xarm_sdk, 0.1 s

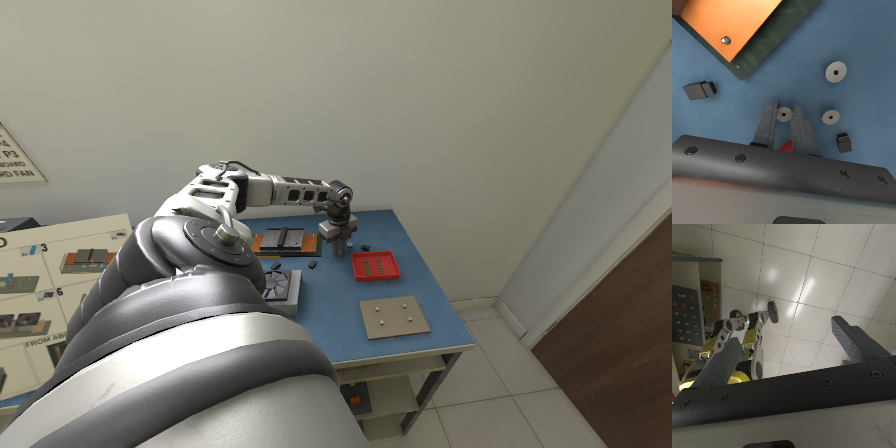R 280 -356 1143, 0 0 -100, 0 -100 0, 110. L 386 525 866, 0 0 -100, 100 4 0, 18. Base. Head 57 36. Camera 87 74 1361, 44 68 -58, 84 -54 0
right.set_servo_cartesian([279.8, -355.9, 1142.8, 180.0, 0.0, 0.0])
right.set_gripper_position(850)
left.set_servo_cartesian([386.3, 524.6, 866.5, -180.0, 0.2, 92.6])
left.set_gripper_position(140)
base.move(0.0, 0.0, 0.0)
head.move(57.3, 35.5)

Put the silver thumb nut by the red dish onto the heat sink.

left.set_servo_cartesian([378.9, 531.7, 881.5, -180.0, 0.2, 106.6])
left.set_gripper_position(0)
base.move(-0.1, 0.0, 0.0)
head.move(57.1, 35.5)
